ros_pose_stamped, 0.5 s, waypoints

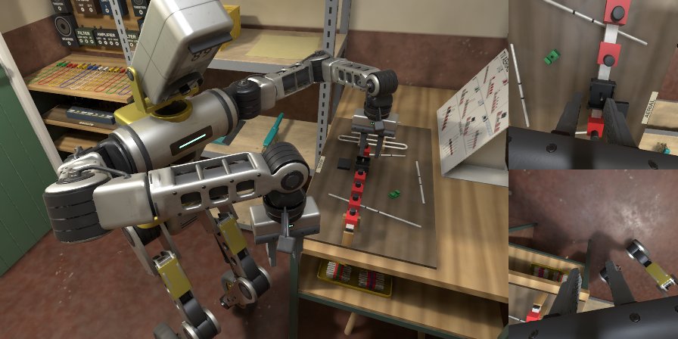R 455 -50 1011, 0 0 -100, -54 -84 0, 35. L 340 427 945, 0 0 -100, -93 -37 0, 31. Base. Camera 743 -359 1547, -60 52 -61, 68 73 -5
right_pose: {position: {x: 0.4547, y: -0.0500, z: 1.0109}, orientation: {x: -0.960, y: 0.280, z: -0.001, w: 0.000}}
right_gripper: {position: 0.0347}
left_pose: {position: {x: 0.3404, y: 0.4269, z: 0.9453}, orientation: {x: -0.828, y: 0.560, z: -0.001, w: 0.002}}
left_gripper: {position: 0.0305}
base: {forward: 0.0000, left: 0.0000, turn_left: 0.000}

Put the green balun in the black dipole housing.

right_pose: {position: {x: 0.4551, y: -0.0499, z: 1.0106}, orientation: {x: -0.960, y: 0.280, z: 0.000, w: 0.000}}
left_pose: {position: {x: 0.4253, y: 0.4360, z: 0.9062}, orientation: {x: -0.635, y: 0.773, z: 0.000, w: -0.002}}
